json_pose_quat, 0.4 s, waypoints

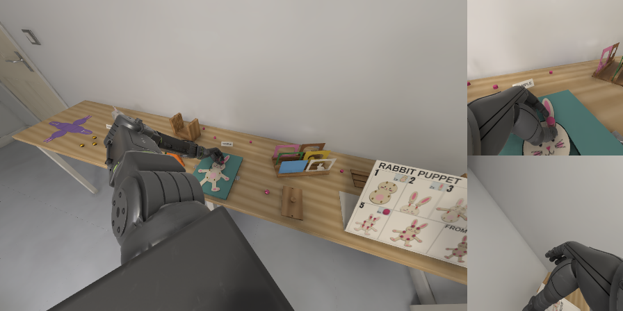R 541 -279 548, 75 63 -21, 65 -76 5, 81, tips 13 -10 103, 18 89 104, 3 90 105, -11 90 102, -24 88 86. L 363 576 32, 37 -49 -79, -79 -61 1, 13, tips 13 -21 105, 13 -55 105, 5 -37 57, -8 -35 50, -18 -34 45. Base. Head 56 46. Camera 97 68 669, 39 58 -72, 83 -56 0
{"right": {"position": [0.541, -0.279, 0.548], "rotation": [0.199, -0.724, -0.285, -0.596], "gripper": 0.081, "thumb": [0.013, -0.010, 0.103], "index": [0.018, 0.089, 0.104], "middle": [0.003, 0.090, 0.105], "ring": [-0.011, 0.090, 0.102], "little": [-0.024, 0.088, 0.086]}, "left": {"position": [0.363, 0.576, 0.032], "rotation": [0.144, 0.850, -0.418, 0.287], "gripper": 0.013, "thumb": [0.013, -0.021, 0.105], "index": [0.013, -0.055, 0.105], "middle": [0.005, -0.037, 0.057], "ring": [-0.008, -0.035, 0.050], "little": [-0.018, -0.034, 0.045]}, "base": [0.000, 0.000, 0.000], "head": [0.978, 0.804]}

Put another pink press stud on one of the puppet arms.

{"right": {"position": [0.541, -0.279, 0.547]}, "left": {"position": [0.363, 0.574, 0.043], "rotation": [0.145, 0.848, -0.422, 0.287], "gripper": 0.015, "thumb": [0.013, -0.020, 0.105], "index": [0.012, -0.057, 0.105], "middle": [0.005, -0.038, 0.060], "ring": [-0.008, -0.035, 0.053], "little": [-0.018, -0.033, 0.049]}, "head": [0.976, 0.804]}
